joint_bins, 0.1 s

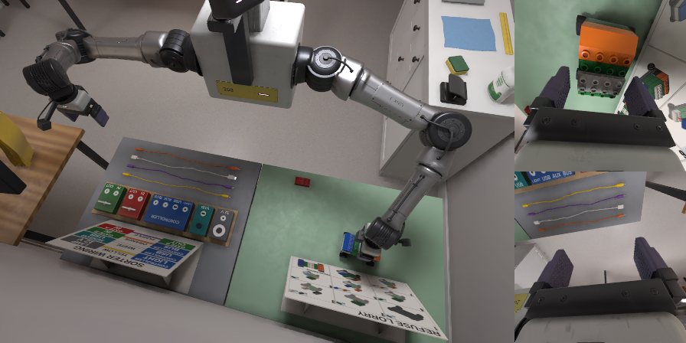R joints -1 87 29 126 104 -114 39, 315 -450 436, 0 0 -100, 0 -100 0, 94. L joints 76 73 -106 97 82 -61 111, 439 489 103, 0 0 -100, 100 -8 0, 84. Torso joints 378. Camera 689 230 1110, -40 -16 -90, -23 97 -7

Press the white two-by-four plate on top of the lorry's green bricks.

128 128 128 128 128 128 128 255 131 130 130 131 129 124 128 228 128
